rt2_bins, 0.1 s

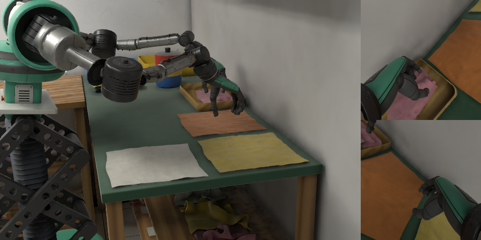R 587 -261 71, 1 4 -100, 100 0 1, 50, tips 15 14 124, 21 79 126, 4 79 125, -12 80 122, -28 82 109. L 678 5 71, -2 -4 -100, -88 48 0, 31, tips 15 -15 124, 15 -79 125, 7 -43 74, -10 -40 66, -21 -39 60. Base. Camera -88 -1597 533, 34 89 -31, 93 -37 -4

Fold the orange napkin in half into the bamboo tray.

0 128 128 128 128 128 128 122 128 128 128 128 128 128 128 128 128 128 128 128 128 128 128 128 128 133 128 128 128 171 128 128 128 128 128 128 128 128 128 128 128 128 128 128 128 128 128 128
